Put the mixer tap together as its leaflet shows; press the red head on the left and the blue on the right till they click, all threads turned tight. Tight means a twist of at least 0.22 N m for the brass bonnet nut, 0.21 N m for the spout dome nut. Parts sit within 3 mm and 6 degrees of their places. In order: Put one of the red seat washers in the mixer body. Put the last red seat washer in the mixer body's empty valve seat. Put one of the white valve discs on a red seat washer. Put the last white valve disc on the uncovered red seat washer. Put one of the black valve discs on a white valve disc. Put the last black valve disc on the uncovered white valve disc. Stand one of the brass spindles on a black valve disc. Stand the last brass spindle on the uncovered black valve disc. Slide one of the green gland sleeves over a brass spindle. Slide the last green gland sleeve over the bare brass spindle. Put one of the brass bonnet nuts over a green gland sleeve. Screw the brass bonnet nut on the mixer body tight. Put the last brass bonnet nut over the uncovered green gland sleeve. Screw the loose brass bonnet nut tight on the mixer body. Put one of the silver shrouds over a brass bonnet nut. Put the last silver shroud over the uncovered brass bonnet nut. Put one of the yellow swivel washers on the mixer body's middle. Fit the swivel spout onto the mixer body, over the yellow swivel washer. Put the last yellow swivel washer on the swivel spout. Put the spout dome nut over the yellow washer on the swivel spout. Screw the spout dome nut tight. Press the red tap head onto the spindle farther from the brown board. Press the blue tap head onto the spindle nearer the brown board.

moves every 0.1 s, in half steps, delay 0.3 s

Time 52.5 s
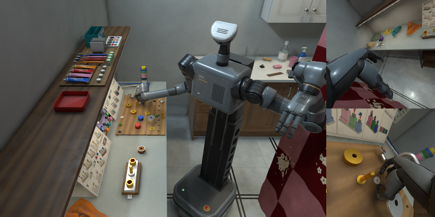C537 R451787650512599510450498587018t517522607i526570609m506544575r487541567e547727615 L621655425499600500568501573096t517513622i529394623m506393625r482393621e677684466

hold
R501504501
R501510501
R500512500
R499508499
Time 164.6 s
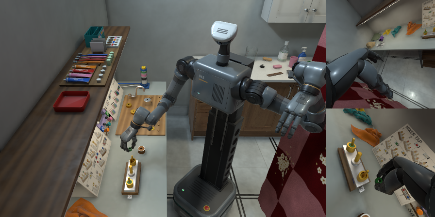C537 R451759489500600500424501435016t517529624i525562625m506561624r486543556e506734583 L621655425499600500568501573096t517513622i529394623m506393625r482393621e677684466

R506500480499490501500
R503500492
R500498497499498499500
R500500500
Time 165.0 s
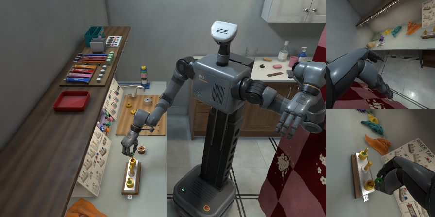C537 R454758482500600500434500425016t517529624i525562625m506561624r486543556e503733580 L621655425499600500568501573096t517513622i529394623m506393625r482393621e677684466

hold
hold
hold
hold
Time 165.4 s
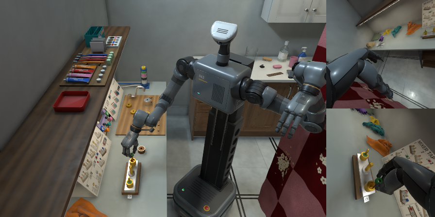C537 R454758481500600500435500424016t517529624i525562625m506561624r486543556e503733580 L621655425499600500568501573096t517513622i529394623m506393625r482393621e677684466

R501502501
R500504503
R500506503
R501506501
R500508500
R500512500
R500522500
